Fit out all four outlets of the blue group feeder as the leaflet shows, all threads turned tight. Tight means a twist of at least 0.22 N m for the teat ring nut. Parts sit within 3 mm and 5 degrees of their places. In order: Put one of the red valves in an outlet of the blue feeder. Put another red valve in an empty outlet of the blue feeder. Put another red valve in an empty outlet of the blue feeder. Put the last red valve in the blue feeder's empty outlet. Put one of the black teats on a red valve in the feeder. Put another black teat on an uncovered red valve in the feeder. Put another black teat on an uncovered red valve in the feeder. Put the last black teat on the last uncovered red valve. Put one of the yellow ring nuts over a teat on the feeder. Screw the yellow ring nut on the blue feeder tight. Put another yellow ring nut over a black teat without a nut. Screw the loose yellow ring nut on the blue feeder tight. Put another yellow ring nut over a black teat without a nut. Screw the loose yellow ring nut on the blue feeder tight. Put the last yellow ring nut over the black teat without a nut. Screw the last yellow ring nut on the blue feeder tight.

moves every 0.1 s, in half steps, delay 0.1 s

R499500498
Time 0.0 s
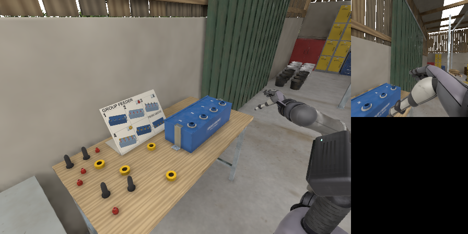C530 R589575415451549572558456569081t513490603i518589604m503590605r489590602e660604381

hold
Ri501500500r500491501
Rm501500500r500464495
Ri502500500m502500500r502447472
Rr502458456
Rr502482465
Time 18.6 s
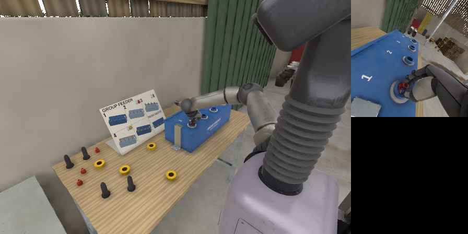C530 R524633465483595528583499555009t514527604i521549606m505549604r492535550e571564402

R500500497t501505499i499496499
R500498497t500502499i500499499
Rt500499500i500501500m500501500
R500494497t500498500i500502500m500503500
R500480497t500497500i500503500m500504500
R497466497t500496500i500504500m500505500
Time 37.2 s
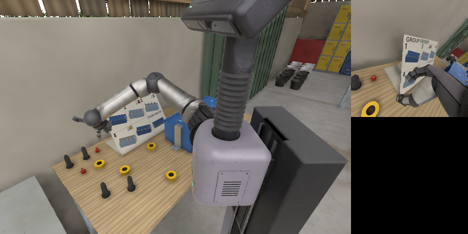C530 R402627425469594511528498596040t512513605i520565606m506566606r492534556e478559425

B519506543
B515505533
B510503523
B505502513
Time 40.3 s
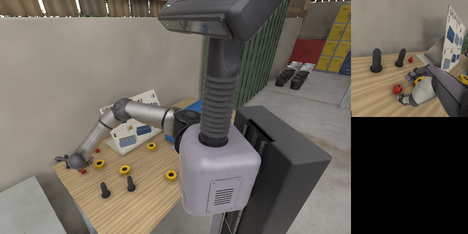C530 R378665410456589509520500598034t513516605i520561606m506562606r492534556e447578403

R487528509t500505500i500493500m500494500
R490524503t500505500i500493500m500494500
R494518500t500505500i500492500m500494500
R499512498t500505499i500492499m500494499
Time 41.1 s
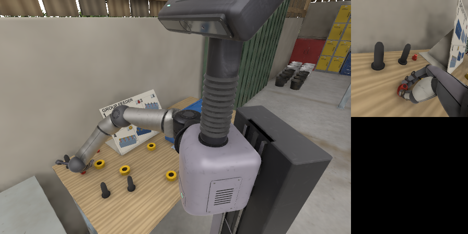C530 R376672412456589509520500598012t513524605i521546607m506550606r492534556e445584399

Rt501507498
Rt501509498i499495498m500496499r500500497
hold
hold
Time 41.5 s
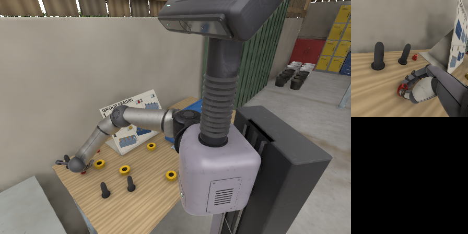C530 R376672412456589509520500598011t513525604i520547606m505550605r492534553e445585399

R502468499r500500498
R503434500
R507396505499502498500
R515372511499504498500t501507498i499494498m500500499r500501499
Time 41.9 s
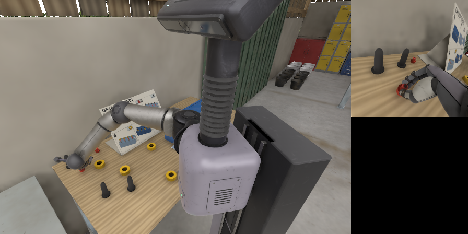C530 R376665412456589509520500598009t512526604i520547606m505547605r492534551e446581401

R528360521499506496500e547422560
R539360530499506493500e557434567
R553372544498508491500
R567384556498510491500
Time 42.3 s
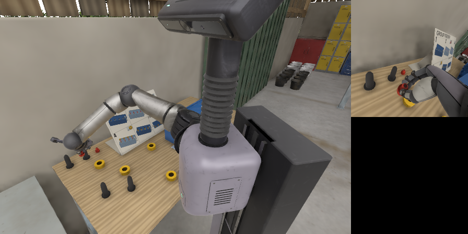C530 R381641416459590510523500597009t512526604i521547606m505548604r492535550e454567411

R579406567498512491500
R583428569498512491500
R575456562498510491500
R561476550498510491500
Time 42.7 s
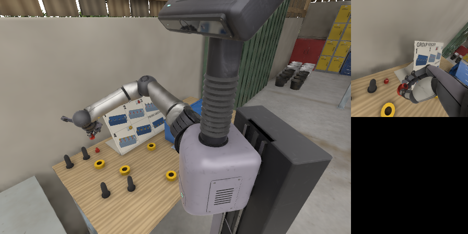C530 R394625428464593511530501596009t512526604i521547606m505548604r492535550e469562424

R539490530
Rt502506499i498493498m500500501
hold
hold
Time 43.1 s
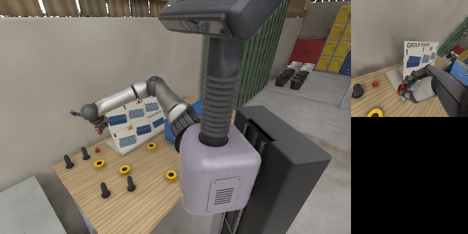C530 R401623433467594511533501594009t512526604i521547606m505548605r492535550e477565430

hold
hold
B499499495
R502498499 B496497485
B494494474
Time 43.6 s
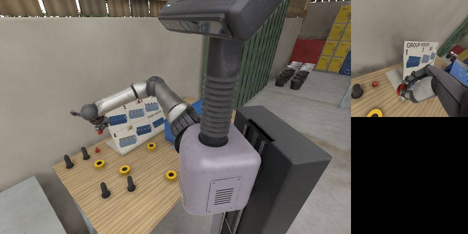C530 R401623434467594511533500594009t512526605i521546606m505548605r492535550e477565430

B491492464
B489491455
B487489447
Rt503507498 B485488440
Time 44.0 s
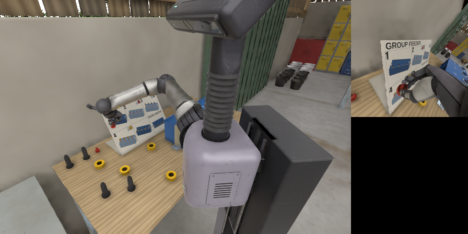C530 R416623451469594515543500590009t512526605i521546606m505548605r492535550e491565439

B483486434
B482486428
B482485424
B481485422
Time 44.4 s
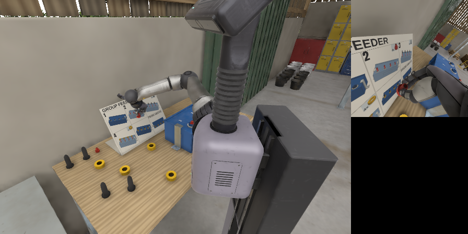C530 R449623479472594521560500580009t512526604i521546606m505548605r492535550e520565452

B480484422
B480484423
B481485424
B483486428
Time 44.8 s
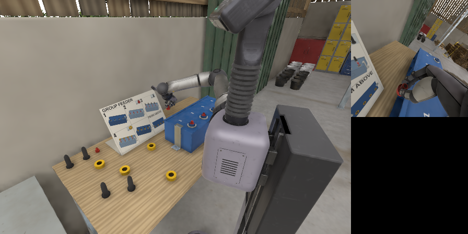C530 R494623502478594527578501563009t512526604i521546606m505548605r492535550e557565459

B484487433
B485488439
B487489446
B489490455
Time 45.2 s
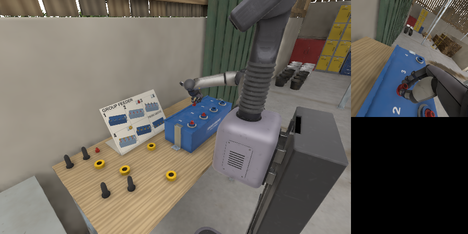C530 R537623513484594531589501546009t512526604i521546606m505548605r492535550e589565458

B491492464
B494495474
B497497484
hold
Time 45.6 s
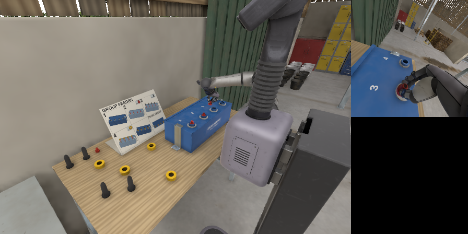C530 R562623515487594532594501535009t512526604i521546606m505548605r492535550e607565454

hold
hold
hold
hold
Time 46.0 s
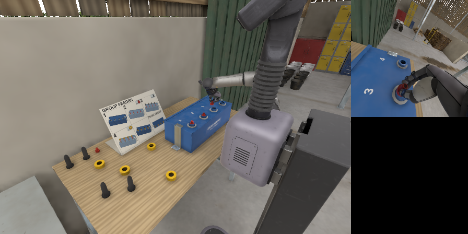C530 R563623515488594532594500534009t512526604i521546606m505548605r492535550e608565454

R510502497499502498500
R519508494496502498500
R519514494495504497500
R515516495
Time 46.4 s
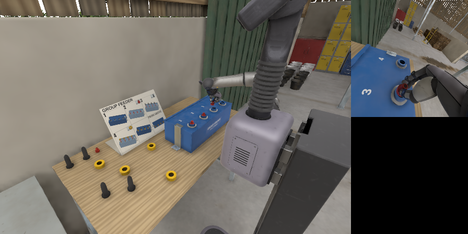C530 R565624515489594532594500533009t512526604i521546606m505548605r492535550e609566454

R507510496
hold
R500500497
hold
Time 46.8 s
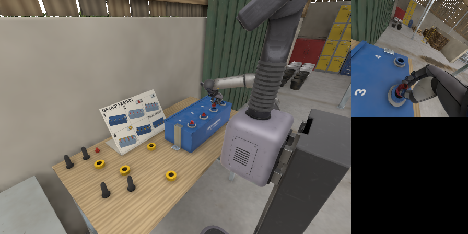C530 R567626515490595530595500532009t512526604i521546606m505548605r492535550e610566454

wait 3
R499500498501500502500
R502504499503500503500
R503508497504500505500
R505510496
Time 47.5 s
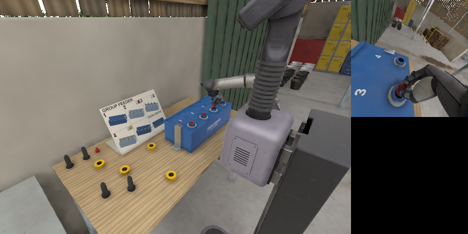C530 R567627515489594531595501532009t512526604i521546606m505548605r492535550e610567454

R502512496504500502500
R500512497
R499512498
R499510498
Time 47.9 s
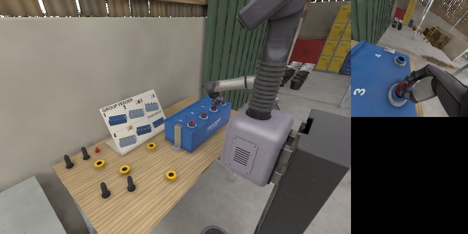C530 R567629514488594533595501532009t512526604i521546606m505548605r492535550e611568453

R500510497
R500512497
R499514498
R499512498
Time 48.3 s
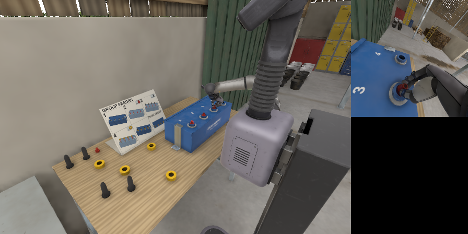C530 R567631514488594533595501532009t513526604i521546606m505548605r492535550e611568454

R499508498
hold
hold
Rt502505499i498495498
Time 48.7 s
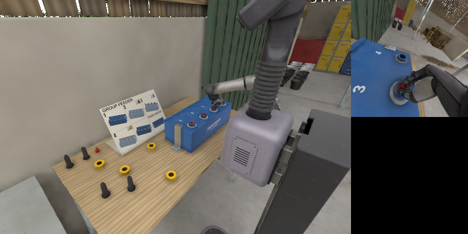C530 R567633514488594533595501532009t513525604i521546606m505548605r492535550e610568454

Rt501502499i499498499
R499500498t500499500i500501500m500501500
R499494498t500498500i500502500m500503500
R499470498t500497500i500503500m500504500
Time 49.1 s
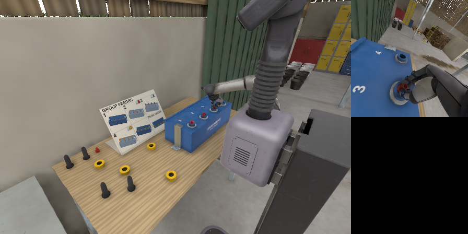C530 R567633514488594533595501532011t513524604i521548606m505548604r492535550e610568454

R500438500t500496500i500504500m500505501
R501406504501502502500t500489500i500515500m500513501r500499502
R500390513503504500500t500490500i499513499m500514500r500499504
R502400524506506500500t500494500i499512499
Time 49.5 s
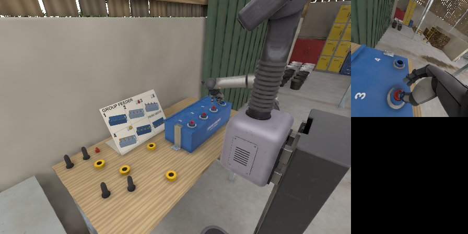C530 R568621515487593533595501532029t512516605i521557606m505558605r492534551e612568453

R502424533506506500500r500500503
R501456526506504500500i500503500
hold
Rr500500501
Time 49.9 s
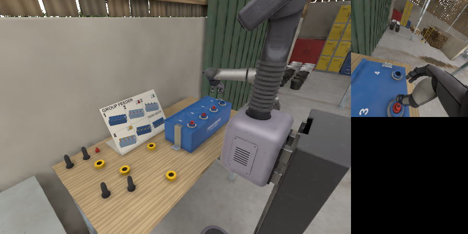C530 R568609520488592536596501529040t512513605i520565605m505565605r492534555e611563453

hold
hold
hold
B502501505
B505504515
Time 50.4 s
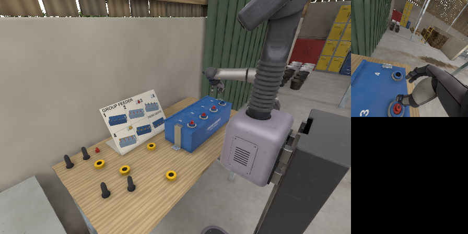C530 R568609520488592537596501529040t512513605i520565605m505565605r492534556e611563453

B508507526
B511509536
B514512545
B517514553
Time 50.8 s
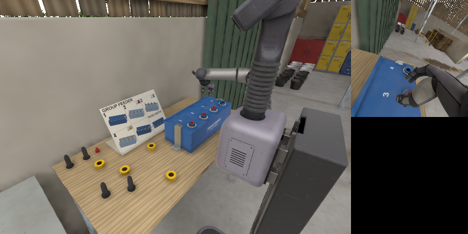C530 R547609520485592536593501537040t512513605i520565605m505565605r492534556e599563456

B519516560
B521518567
B522519572
B523520576
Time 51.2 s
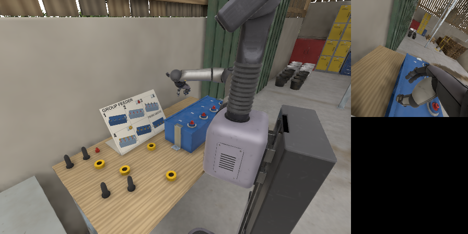C530 R504609513478592532584501554040t512513605i520565605m505565605r492534556e568563460

B524521578
B524521578
R500498497 B524521577
B523521575
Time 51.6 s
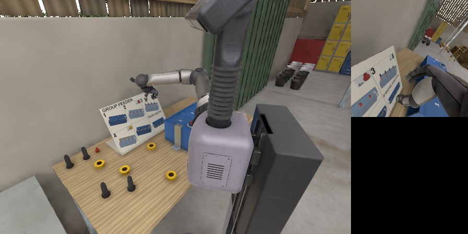C530 R452609493472592526569501573040t512513605i520565605m505565605r492534556e529563456

B522519572
B520518567
B519516560
B516514553
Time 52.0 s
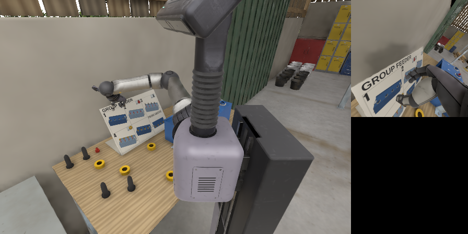C530 R412609464467592519551501586040t512513605i520565605m505565605r492534556e493563445

B514511545
B511509535
B508506525
B504504515
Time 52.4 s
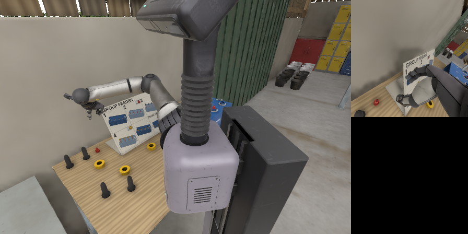C530 R391609444465592515540500592040t512513605i520565605m505565605r492534556e472563433

hold
hold
hold
hold
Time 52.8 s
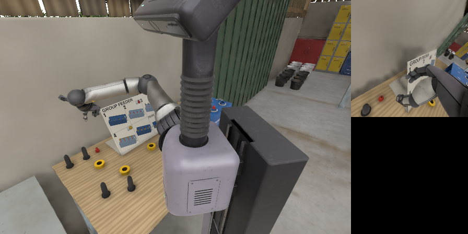C530 R389609441464592514539501592040t512513605i520565605m505565605r492534556e468563431

hold
hold
hold
R489516512503502503500
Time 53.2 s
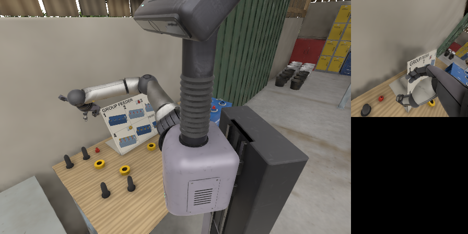C530 R389609441464592514539501592040t512513605i520565605m505565605r492534556e469563431

R477540525502506506500
R469578532504508507500
R469606529504508507500
R477624522
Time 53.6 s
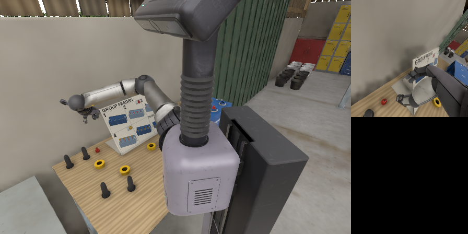C530 R386615445462591516541501591040t512513605i520565605m505565605r492534556e465563430

R485630516502504506500
R491626511
R495618507503502503500
R497604503
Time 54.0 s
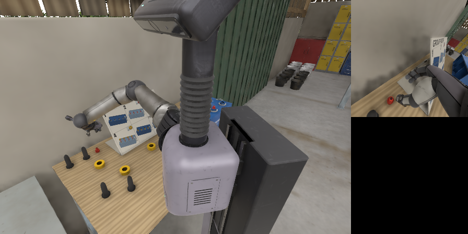C530 R382641449460590519544500590040t512513605i520565605m505565605r492534556e457568425

R500592500
R500578500
R502564499
R502550499500500503500
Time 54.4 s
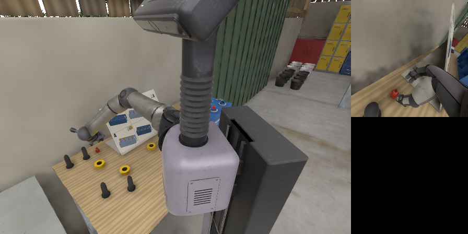C530 R381658449460589520544500590040t512513605i520565605m505565605r492534556e449574420

R502538499
R502522499
hold
hold
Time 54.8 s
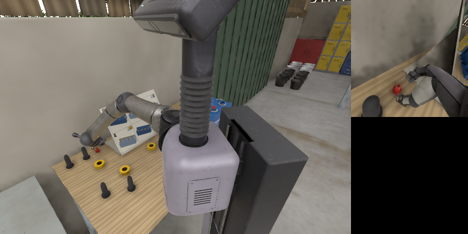C530 R381664449459589520545500590040t512513605i520565605m505565605r492534556e447578418

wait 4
R498510507t500505500i500495500m500496500
R493520514
R490528516t500505500i500495500m500496500
R488528513t500505500i500495500m500496500
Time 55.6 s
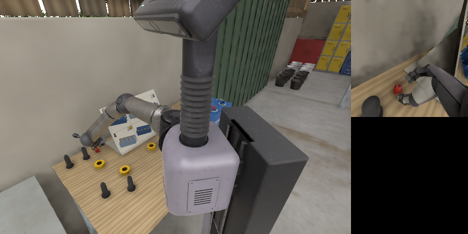C530 R381666450459589520544500590034t512516605i520562605m505562605r492534556e446580417

R491524508t500504500i500495500m500496501
R494518502t500504500i500495500m500496501
R498510501t500505500i500495500m500495500
R502504499t500505500i500495500m500494500
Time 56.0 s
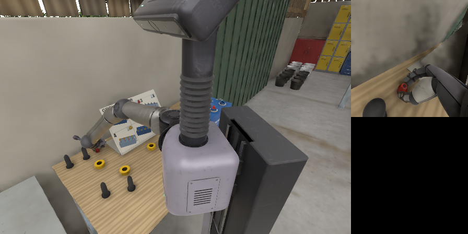C530 R379671452459589520545500590024t513521605i520556605m505558606r492534556e443585414

Rt500505500i500495500m500494500
R502498499t500505500i500495500m500495500
Rt500503500i500495500m500499500
Rt500502499i500497499m500498499
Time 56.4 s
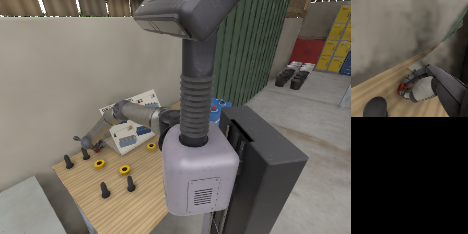C530 R379672452459589520544500590013t513526605i520550606m505552606r492534556e443585413

R502498499t500506498m500496498r500500499
Rt501508498r500500497
hold
R502494499i499497499r500500498
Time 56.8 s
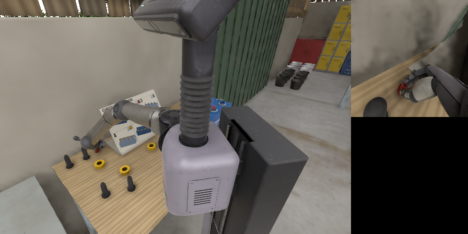C530 R378672453459589520544500590012t513526605i520549605m505551605r492534554e443585413

R502470499r500500498
R500440500
R502404499i499495498m500500501r500501498
R503378500499500498500
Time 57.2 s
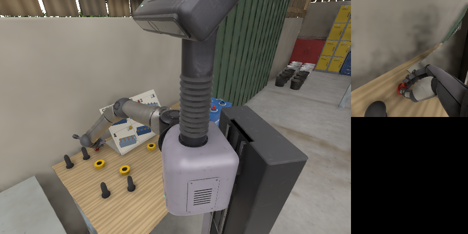C530 R378667453459589520544500590009t513527605i520550606m505548604r492534552e444582415

R504364502
R504360505500500497500e548446538
R502358506e550456534
R502358509
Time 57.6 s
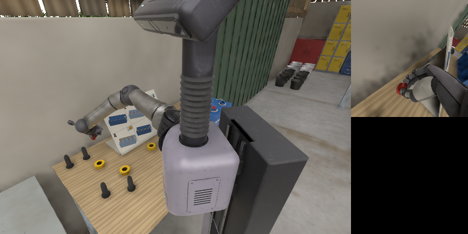C530 R379645453460589520544500590009t512527605i520550605m505549605r492535550e452570422

R505358512499498498500
R505360515
R506360519499498498500
R507362523500498497500
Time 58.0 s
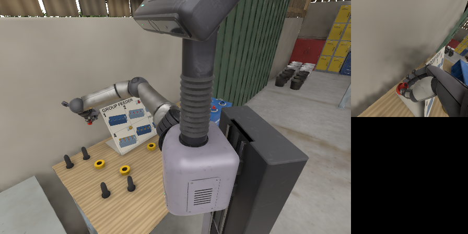C530 R379620455460590519543501590009t512527605i520550605m505549605r492535550e460564427

R509362529499498496500
R510366536499498496500
R512374545499498496500
R513390552498498494500
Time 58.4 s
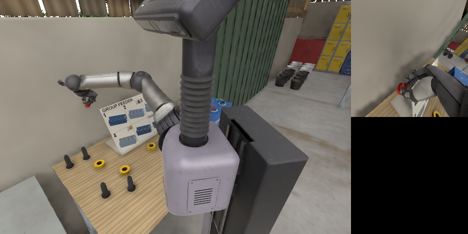C530 R380595461462591517542500591009t512527605i520550605m505549605r492535550e463557426

R514416554498498494500
R515444551499496496500
R509470535500498497500
hold
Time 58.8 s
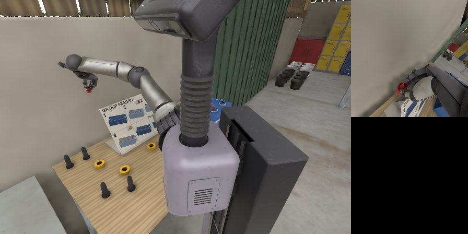C530 R383579470465592515541501591009t512527605i520550605m505549605r492535550e462553424

R501496502
hold
hold
hold
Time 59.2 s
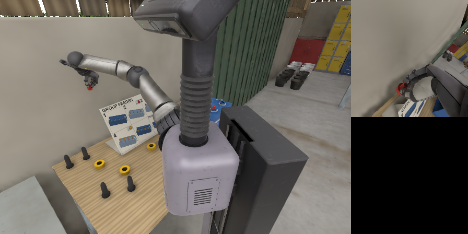C530 R383578473465593515540500591009t512527605i520550605m505549605r492535550e461552423

B498499494
B496498485
B493497474
B490496464
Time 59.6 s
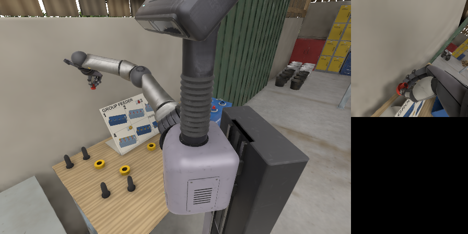C530 R388578477466593516543500590009t512527605i520550605m505549605r492535550e464552425

B487496454
B485495446
B483494439
B481493433
